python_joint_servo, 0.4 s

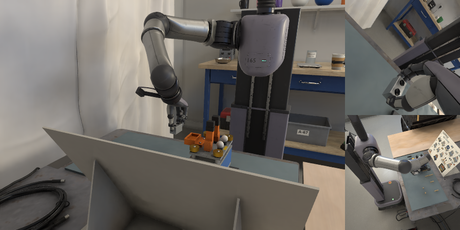R joints 103 43 51 89 126 89 36, 406 -198 861, 0 0 -100, -100 5 0, 37, tips 13 14 105, 20 64 105, 5 64 105, -8 36 47. Torso joints 775. Base. Camera 1098 141 1146, -85 -43 -31, -45 89 0
arm.servo_j([1.796, 0.746, 0.882, 1.558, 2.194, 1.552, 0.637])
arm.gripper.move(0.037)
arm.move_thumb(0.013, 0.014, 0.105)
arm.move_index(0.020, 0.064, 0.105)
arm.move_middle(0.005, 0.064, 0.105)
arm.move_ring(-0.008, 0.036, 0.047)
torso.move(0.775)
base.move(0.000, 0.000, 0.000)

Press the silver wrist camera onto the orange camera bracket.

arm.servo_j([1.793, 0.442, 0.991, 1.226, 2.318, 1.736, 0.601])
arm.gripper.move(0.022)
arm.move_thumb(0.014, 0.028, 0.101)
arm.move_index(0.019, 0.056, 0.104)
arm.move_middle(0.005, 0.057, 0.104)
